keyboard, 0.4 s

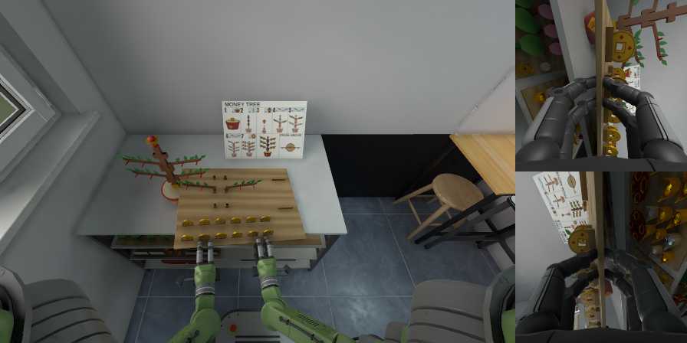R 13 841 305, -17 17 97, -15 97 -20, 1, tips 18 -10 145, 18 7 146, -18 8 146, -18 -9 146. L -196 802 274, -18 17 97, 16 -97 20, 1, tips 19 7 145, 18 -10 146, -18 -9 146, -18 8 145. Base. Head 0 52. Camera 881, 0 79 61, 100 0 0

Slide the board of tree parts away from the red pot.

R> d24 f1 j1 x1 L> d23 r2 w1 x1
